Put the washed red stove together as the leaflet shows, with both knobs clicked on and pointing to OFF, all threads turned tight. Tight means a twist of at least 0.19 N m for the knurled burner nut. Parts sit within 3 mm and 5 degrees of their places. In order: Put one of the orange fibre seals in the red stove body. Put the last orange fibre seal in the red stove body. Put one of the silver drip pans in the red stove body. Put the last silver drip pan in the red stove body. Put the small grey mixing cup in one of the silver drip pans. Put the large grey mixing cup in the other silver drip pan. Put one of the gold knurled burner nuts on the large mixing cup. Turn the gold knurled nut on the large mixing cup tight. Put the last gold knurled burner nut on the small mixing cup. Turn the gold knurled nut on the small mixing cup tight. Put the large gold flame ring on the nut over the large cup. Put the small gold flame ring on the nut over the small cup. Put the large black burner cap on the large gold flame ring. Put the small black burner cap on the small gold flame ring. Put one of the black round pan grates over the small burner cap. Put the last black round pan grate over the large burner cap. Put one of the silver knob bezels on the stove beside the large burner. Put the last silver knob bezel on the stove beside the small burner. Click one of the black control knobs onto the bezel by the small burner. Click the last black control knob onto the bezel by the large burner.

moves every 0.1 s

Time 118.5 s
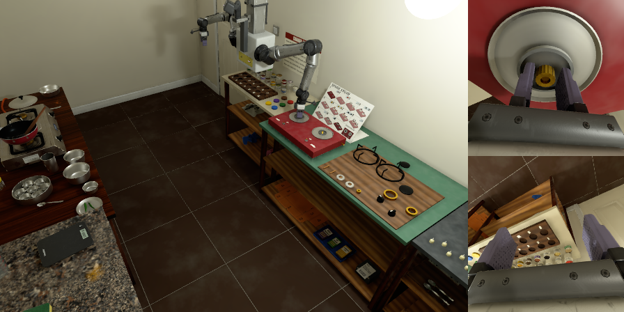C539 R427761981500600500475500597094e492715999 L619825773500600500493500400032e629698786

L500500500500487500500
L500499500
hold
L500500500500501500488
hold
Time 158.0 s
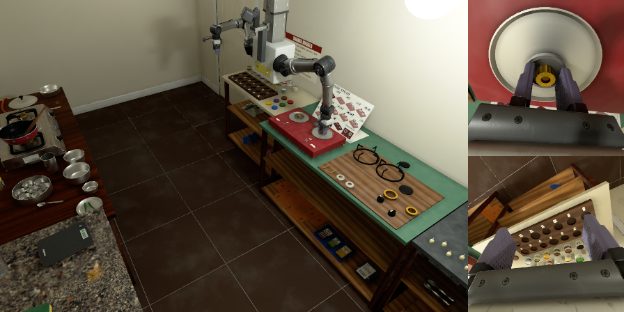C539 R458761931500600500475500597094e523715980 L652824720500600500448500586032e632699711

hold
hold
hold
hold
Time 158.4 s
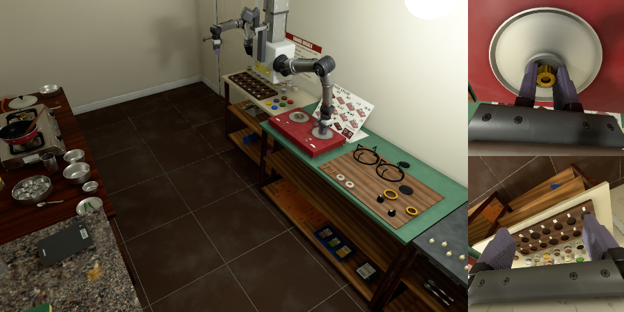C539 R458761931500600500475500597094e523715980 L652824720500600500449500586025e632699711

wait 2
L500500500500500500495
L500500500500512500500
L500500500500535500500
L500500500500552500500
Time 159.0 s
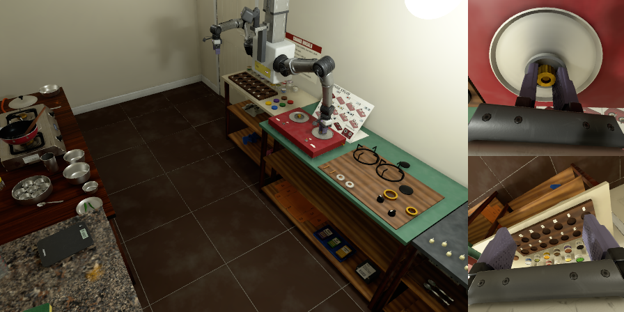C539 R458761931500600500475500597094e523715980 L652824720500600500469500595024e631700710

L500500500500558500500
L500500500500559500500e488505492
L500500500500559500500
L500500500500559500500
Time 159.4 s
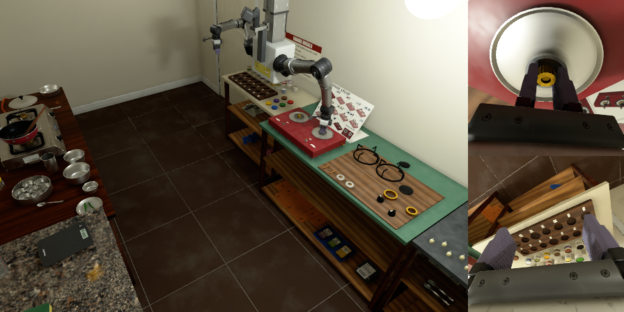C539 R458761931500600500475500597094e523714980 L652825720500600500541500591024e627702708

L500500500500559500500
L501500500500559500500
L500500500500559500500e490505494
L500500500500559500500
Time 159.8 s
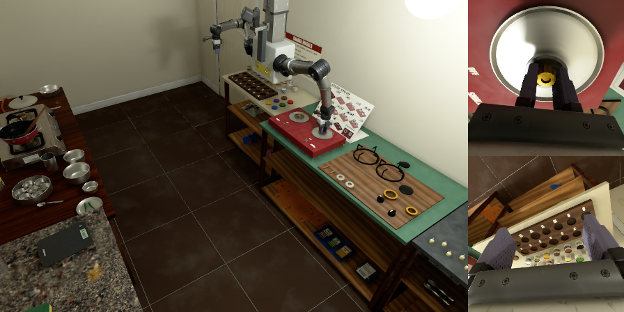C539 R458761931500600500475500597094e523714980 L652825720500600500598500519024e623703706

L500500500500559500500
L500500500500559500500
L500500500500559500500
L500500500500559500500e492505496
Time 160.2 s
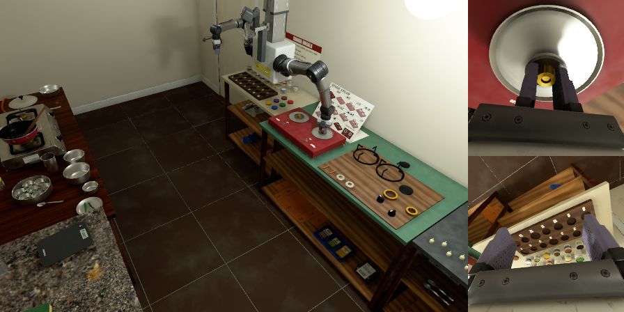C539 R458761931500600500475500597094e523714980 L652825720500600500579500438024e621705704

L500500499500559500500
L500500499500559500500
L500500499500558500500
L500500500500559500500e492505496
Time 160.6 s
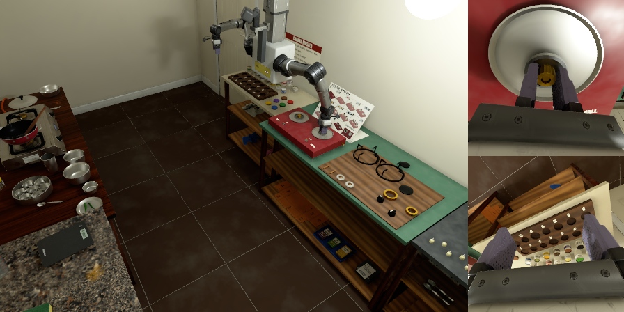C539 R458761931500600500475500597094e523715980 L652825720500600500506500400024e618706702

L500500500500559501500
L500500500500559500500
L500500500500559500500
L500500500500559500500e492505496
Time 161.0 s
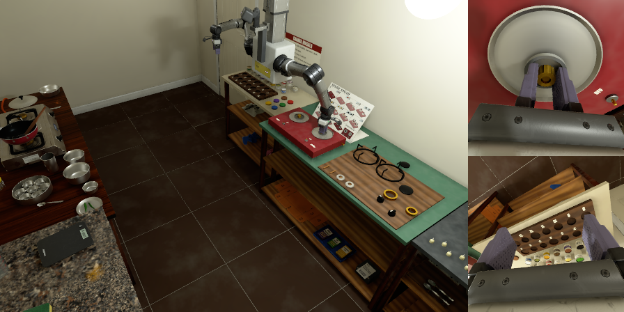C539 R458761931500600500475500597094e523715980 L652825720500600500429500430024e615708701

L500500500500559500500
L500500500500559500500
L500500500500559500500
L500500500500559500500e490506496
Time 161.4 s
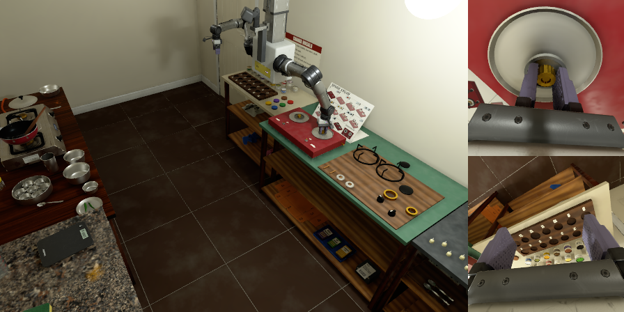C539 R458761931500600500475500597094e523715980 L652825720500600500400500507024e612710700

L500500500500559500500
L500500500500546500500
L500500500500523500500
hold
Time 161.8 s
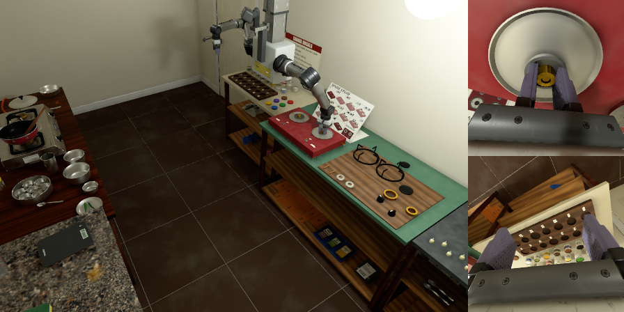C539 R458761931500600500475500597094e523715980 L652825720500600500424500564024e609712699

hold
L500500500500500500510
L500500500500500500508
hold
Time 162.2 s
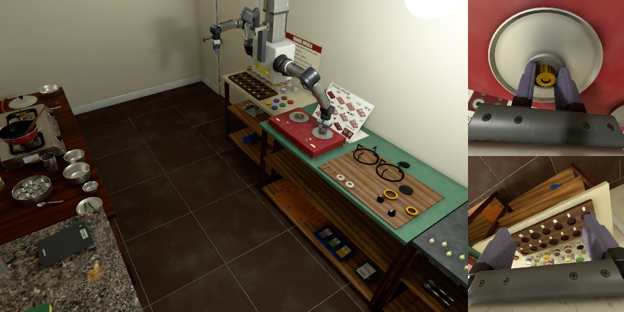C539 R458761931500600500475500597094e523715980 L652825720500600500424500565029e609712699

hold
L500500500500496500500
L500500500500477500500
L500500500500456500500
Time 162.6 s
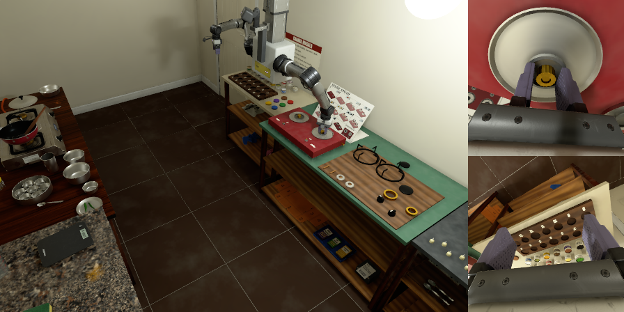C539 R458761931500600500475500597094e523715980 L652825720500600500412500547032e610712699

L500500500500445500500
L500500500500443500500e505497502
L500500500500443500500
L500500500500443500500
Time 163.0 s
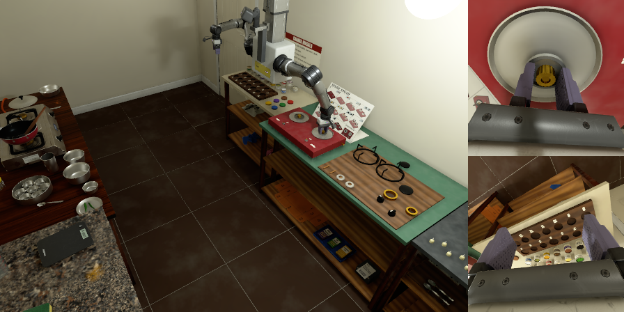C539 R458761931500600500475500597094e523715980 L652825720500600500403500477032e613710700

L500500500500443500500
L500500501500443500500e506497503
L500500500500443501500
L500500500500443500500
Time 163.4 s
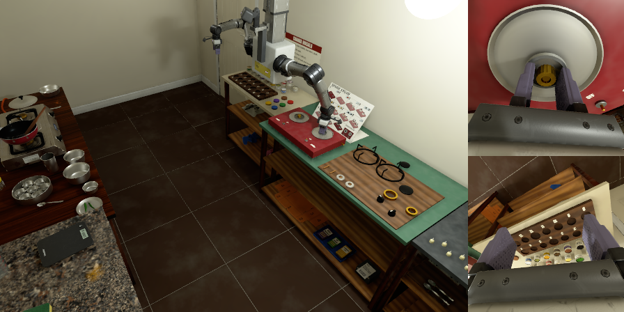C539 R458761931500600500475500597094e523715980 L652825720499600500460500408032e616708701

L500500500500442500500
L500500500500442500500
L500500500500443500500e505498502
L500500500500443500500
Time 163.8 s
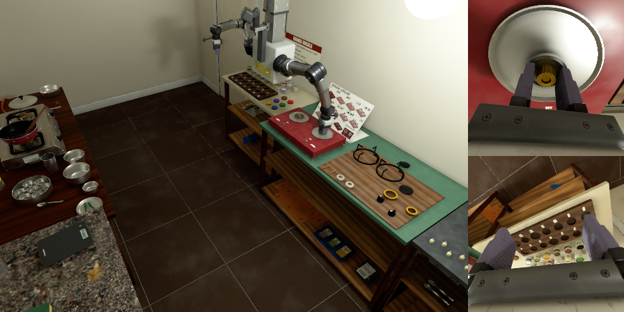C539 R458761931500600500475500597094e523715980 L652825720500600500540500409032e619706703

L500500500500443500500
L500500500500443500500
L501500500500443500500
L500500500500446500500
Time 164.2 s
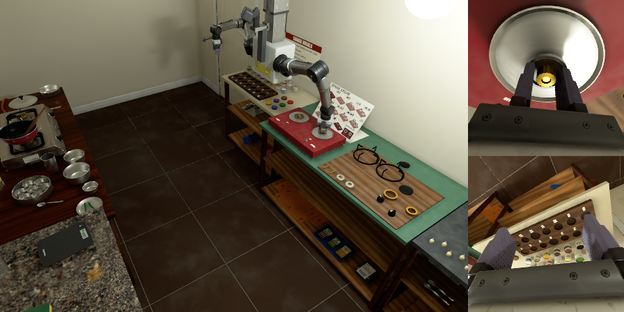C539 R458761931500600500475500597094e523715980 L652825720500600500595500468032e622704705

L500500500500465500500
hold
L500500500500498500500
hold
hold
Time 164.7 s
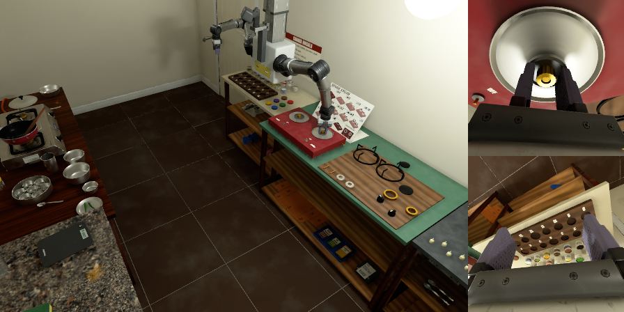C539 R458761931500600500475500597094e523715980 L652825720500600500599500488032e623704705

L500500500500500499480
hold
hold
hold
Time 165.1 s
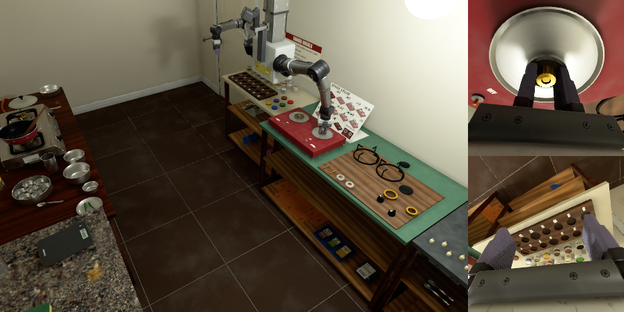C539 R458761931500600500475500597094e523715980 L652825720501600500599499488025e623704705

hold
hold
L500500499500504501500
L500500499500523501500e495503497
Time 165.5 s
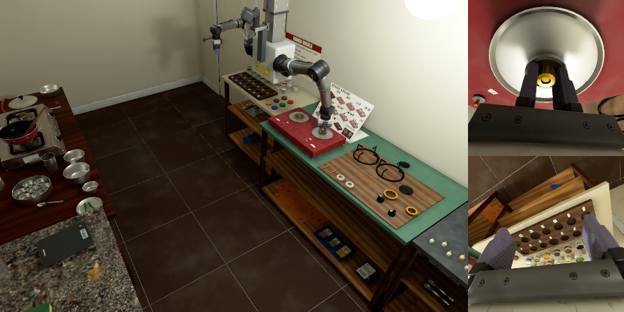C539 R458761931500600500475500597094e523715980 L652825720500600500599500486024e623704705

L500500499500544500500
L500500499499554500500
L500500499499554500500
L500500500500545500500
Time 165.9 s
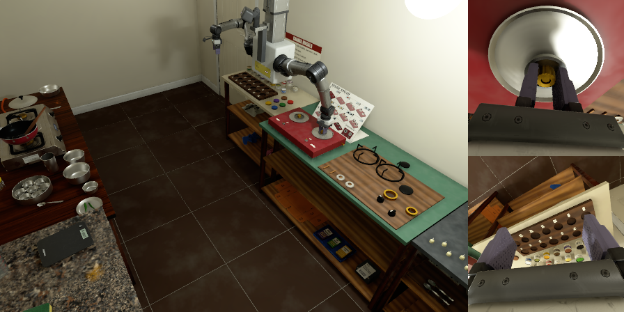C539 R458761931500600500475500597094e523715980 L652825720500600499561500421024e620705704

L499500500500535500500
L499500500500529500500e494503497
L499500500500528500500
L499499500499527500500
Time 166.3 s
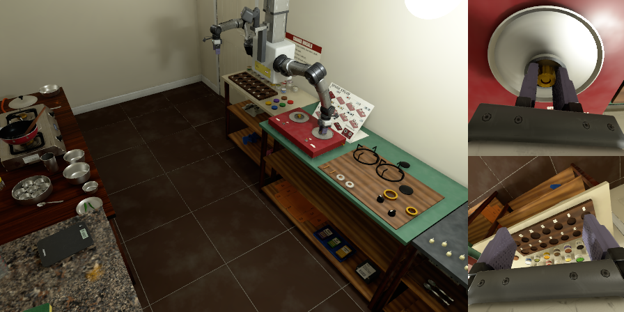C539 R458761931500600500475500597094e523715980 L652825720500600500527500404024e618707703

L499499500499527500500
L499499500500527500500
L499499500500528500500
L499499500500528500500
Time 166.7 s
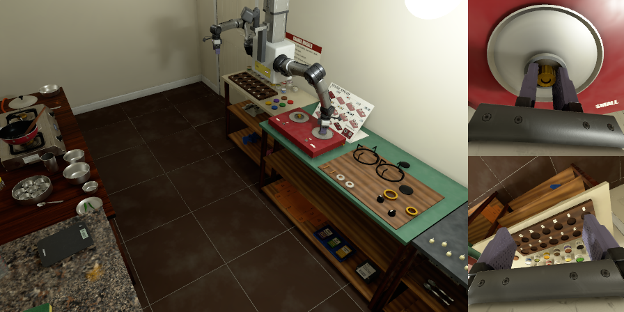C539 R458761931500600500475500597094e523715980 L652825720499600499484499401024e617707702

L500500500500499500500
hold
hold
hold
hold
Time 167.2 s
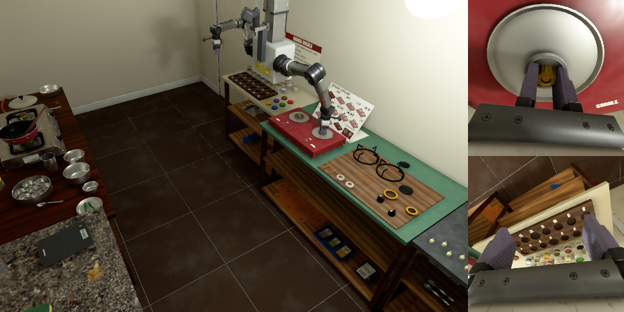C539 R458761931500600500475500597094e523715980 L652825720499600499488499401023e617707702

L501500500500509500500
L501500500500519500500
L501500500500525500500
L500500500500525500500
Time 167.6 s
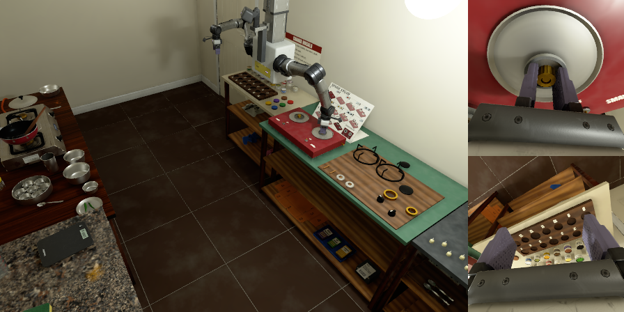C539 R458761931500600500475500597094e523715980 L652825720499600500469499405024e617708702

L500500500500517500500
hold
L500500500
hold
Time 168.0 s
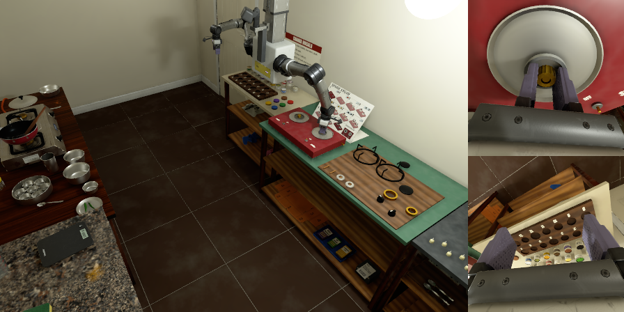C539 R458761931500600500475500597094e523715980 L652825720499600500455499410024e617708702

L500500500500502500500
L500500500500510500500
L500500500499518500500e494503497
L500500500499515500500
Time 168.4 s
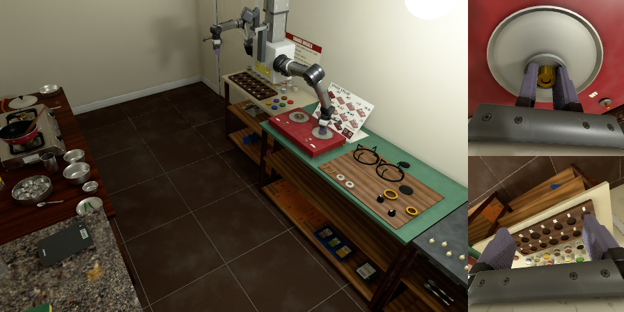C539 R458761931500600500475500597094e523715980 L652825720499600499442499419024e616708701

hold
hold
L500500500500510500500
L500500500500519500500
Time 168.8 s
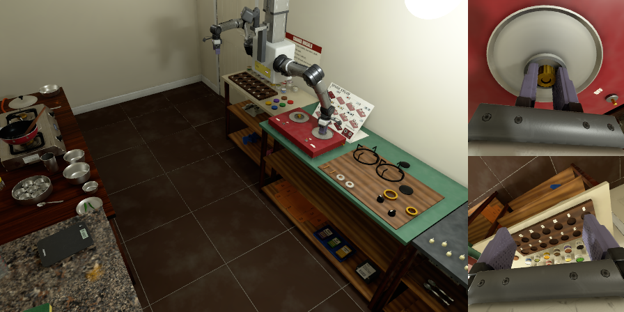C539 R458761931500600500475500597094e523715980 L652825720499600499437499423024e615709701

L500500500500516500500
hold
hold
L500500500500501500540
L500500500500501500540
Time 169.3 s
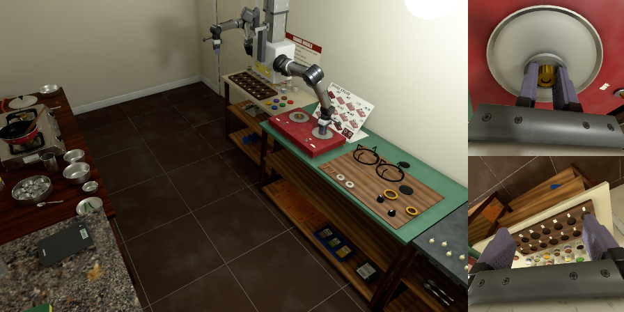C539 R458761931500600500475500597094e523715980 L652825720499600499427499431024e615709701

L500500500500501500540
L500500500500501500540
L500500500500501500540
L500500500500501500540
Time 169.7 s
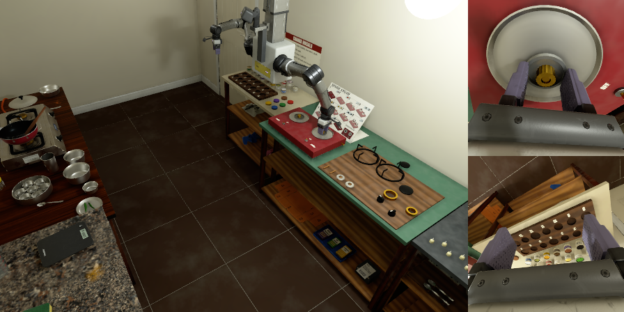C539 R458761931500600500475500597094e523715980 L652825720499600499427499432051e615709701

L500500500500500500540
L500500500500500500536
hold
hold
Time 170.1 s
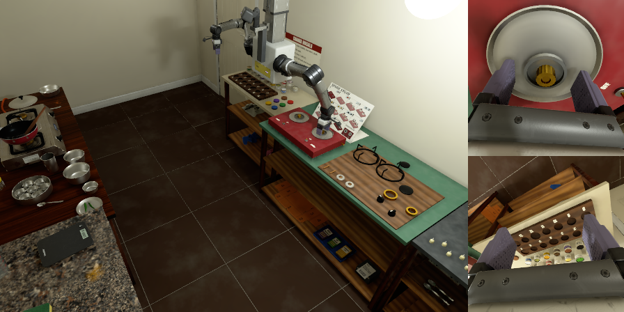C539 R458761931500600500475500597094e523715980 L652825720499600499426499432084e615709701

hold
hold
L500498499
L501491498
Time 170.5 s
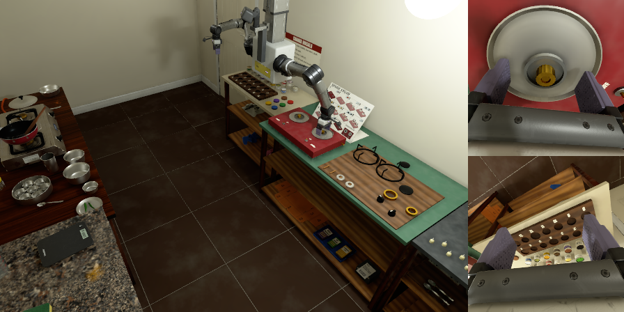C539 R458761931500600500475500597094e523715980 L652825720499600499426499432092e615709701

L502483493500499500500
L507485475500493499500
L512491455500487499500
L515499443500481500500e491509495
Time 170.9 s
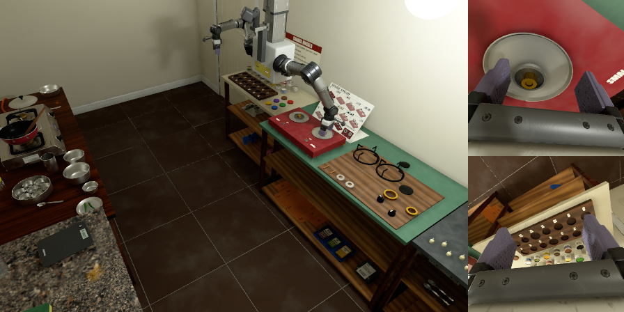C539 R458761931500600500475500597094e523715980 L655820710500600499433499426092e611705701

L517504439500476500500e494518493
L516507441500475500500e503520495
L515507444500477500500e512517498
L513505456500483499500e511514499
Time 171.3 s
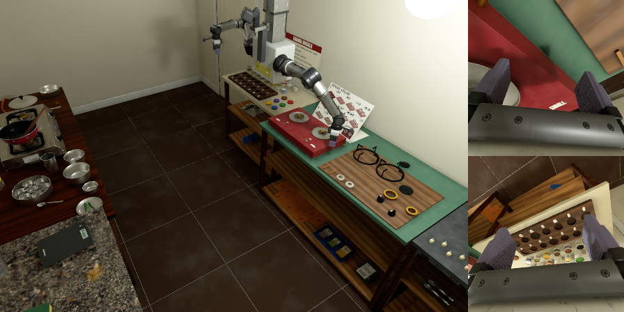C539 R458761931500600500475500597094e523715980 L662822683500600500464500407092e611713699

L509504469500490499500e509510500
L504503484
L501501495499498500500
hold
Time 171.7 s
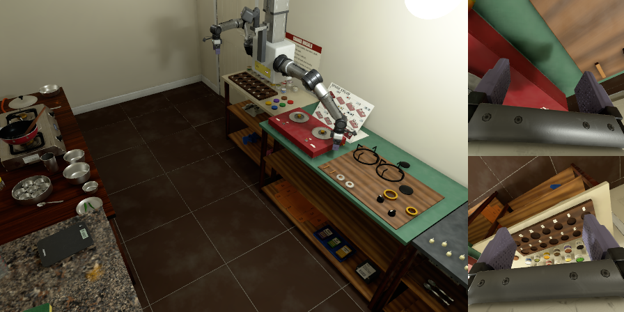C539 R458761931500600500475500597094e523715980 L664823677501600500469500405092e614716699

hold
hold
B500505500
B500513500
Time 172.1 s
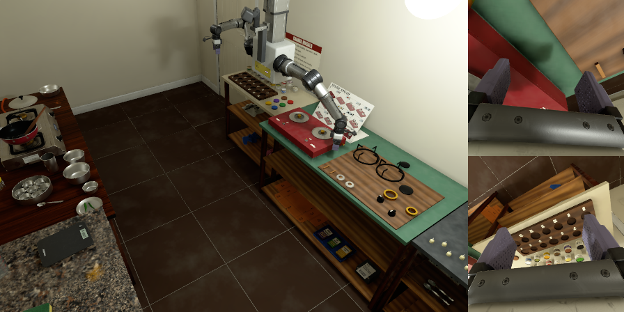C539 R458761930500600500475500597094e524715979 L664823677501600500470500405092e614715698

B500523500
B499532500
B499541500
B500548500
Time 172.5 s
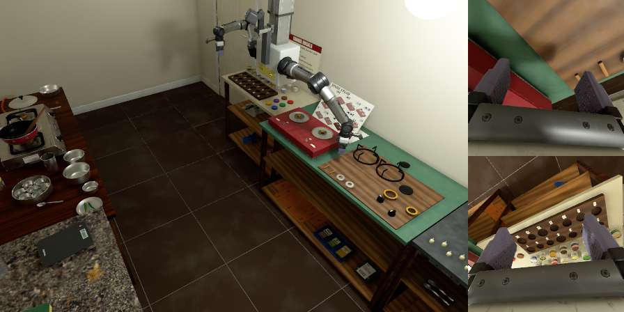C539 R466761918500600500475500597094e530715969 L672823665501600500470500405092e621715688

B500555500
B499561500
B499566500
B499569501
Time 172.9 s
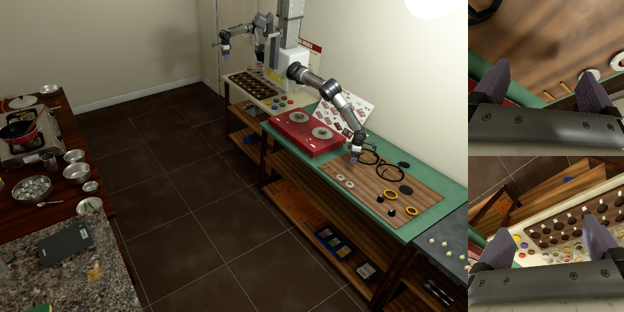C539 R480761896500600500475500597094e543715948 L686823642501600500470500405092e634715667

B499571501
B499572500
B499572500
B500570500
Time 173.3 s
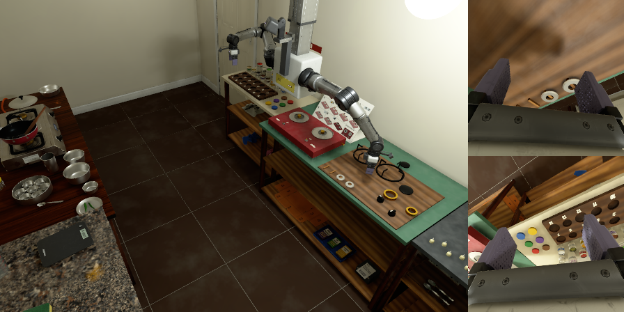C539 R494761873500600500475500597094e559715922 L700823620501600500470500405092e650715641

B500567500
B499562500
B499557500
B500551500
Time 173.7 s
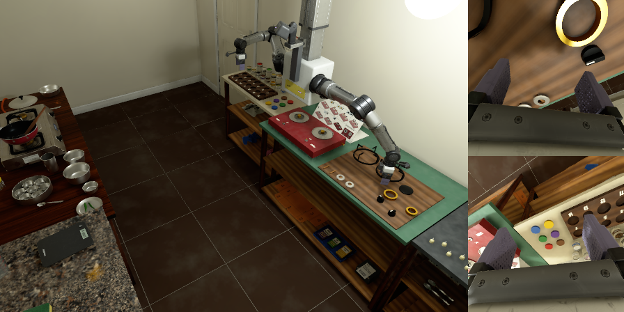C539 R509761848500600500475500597094e573715899 L716822594501600500470500405092e664715619

B500543500
B499535500
B499526500
B500517500
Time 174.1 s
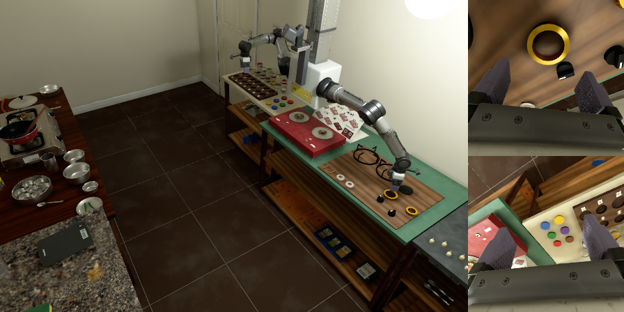C539 R517761836500600500475500597094e581715886 L724822583501600500470500405092e672715605

hold
hold
hold
hold
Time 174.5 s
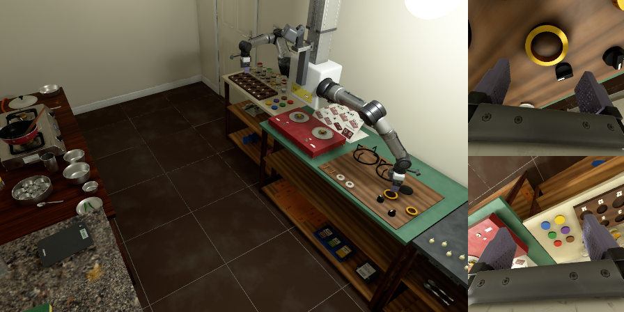C539 R517761836500600500475500597094e582715885 L723823583501600500470500405092e673715604

hold
hold
hold
hold
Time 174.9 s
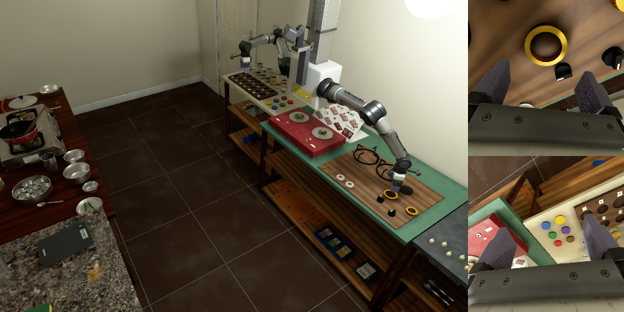C539 R517761836500600500475500597094e582715885 L723823582501600500470500405092e673715604

hold
L502509500e509503502
L503520500e518510503
L503529500
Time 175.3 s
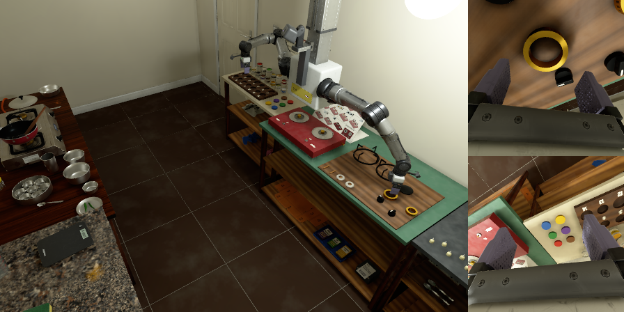C539 R517761835500600500475500597094e582715884 L724826582501600500470500405092e677717604

L503533500
L502533500
L501529500
L500520500e516514504
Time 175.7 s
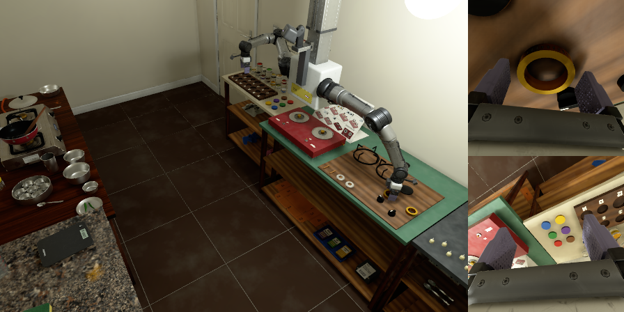C539 R517761836500600500475500597094e582715884 L725841582501600500470500405092e684727606

L500513500e513506505
L500506499500500501500
hold
hold
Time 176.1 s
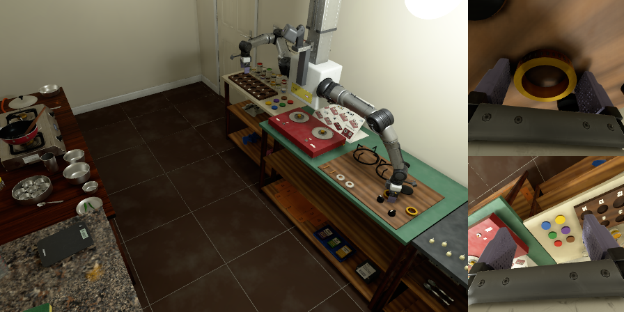C539 R517761835500600500475500597094e582714884 L725843582500600500470500405092e687729607

hold
L500500501500500500478
hold
L500500500
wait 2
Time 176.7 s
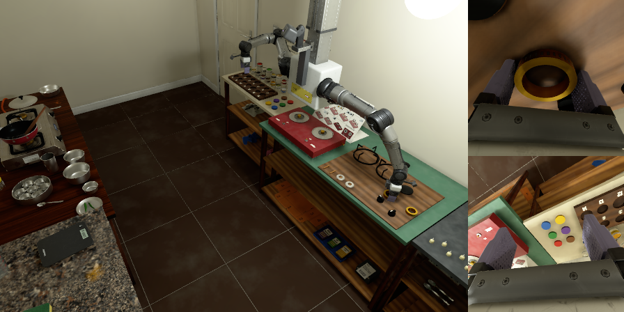C539 R517761835500600500475500597094e582714884 L725843582500600500470500405076e687729607

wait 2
L500500500500500500493
L500495500500500500504
L499487501
L496478508
